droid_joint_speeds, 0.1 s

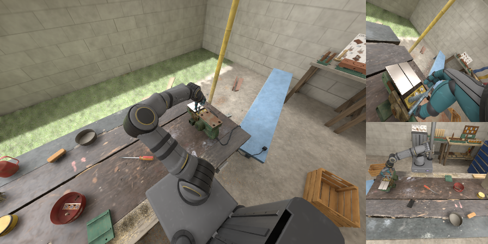R joints -27 54 -85 113 58 37 0, 382 -324 1004, 0 2 -100, 18 -98 -2, 52, tips 9 7 104, 20 70 105, 6 72 105. Torso joints 593. Base. Head -38 52. Camera -1 112 1559, 49 -39 -78, -62 -78 0

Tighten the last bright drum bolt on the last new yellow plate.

[0.32, 0.63, -0.19, -0.71, -0.39, 1.10, 1.72, 0.60, -0.002, -0.012, 0.004, 0.000, 0.000, 0.000, 0.000, 0.000, 0.000, 0.000, 0.000, 0.000, 0.00, 0.00, 0.00]
